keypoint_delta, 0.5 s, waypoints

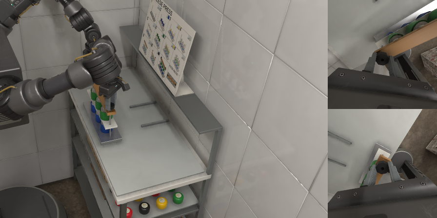R -136 1005 1325, 0 100 0, -43 0 -90, 33. L -245 1006 1571, 0 100 0, -31 0 -95, 33. Base. Camera 1219, 6 60 80, 100 -9 0

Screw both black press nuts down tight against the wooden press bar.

R499499500523501465478501536 L499499501472501534527501466 B500500500
